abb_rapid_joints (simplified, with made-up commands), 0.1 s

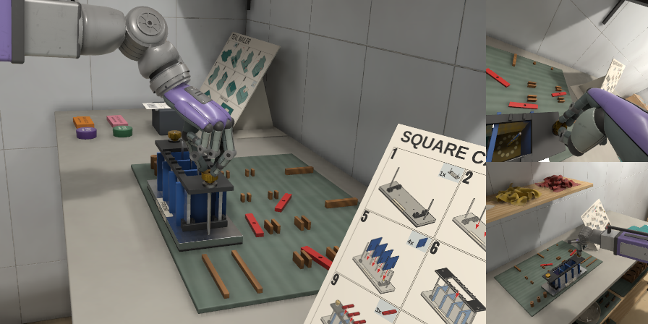R joints -3 85 54 -31 -63 59, 668 -46 947, 0 0 -100, 68 -73 0, 8, tips 15 37 120, 23 58 122, 6 61 122, -8 29 70, -16 30 61. Torso joints 690. Base. Camera 343 -800 1229, 43 84 -32, 90 -44 4
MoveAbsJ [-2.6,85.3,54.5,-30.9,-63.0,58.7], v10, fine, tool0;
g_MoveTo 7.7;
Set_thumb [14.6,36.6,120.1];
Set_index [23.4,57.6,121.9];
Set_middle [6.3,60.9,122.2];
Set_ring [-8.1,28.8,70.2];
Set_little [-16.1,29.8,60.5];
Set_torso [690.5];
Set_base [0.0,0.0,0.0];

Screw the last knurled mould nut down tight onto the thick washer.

MoveAbsJ [-5.7,85.1,105.6,-37.3,-82.0,87.7], v1500, fine, tool0;
g_MoveTo 0.0;
Set_thumb [15.7,40.6,119.6];
Set_index [23.0,56.2,121.9];
Set_middle [6.3,57.4,121.2];
Set_ring [-8.1,27.8,66.2];
Set_little [-15.9,29.9,59.4];
Set_base [0.0,-0.1,0.0];
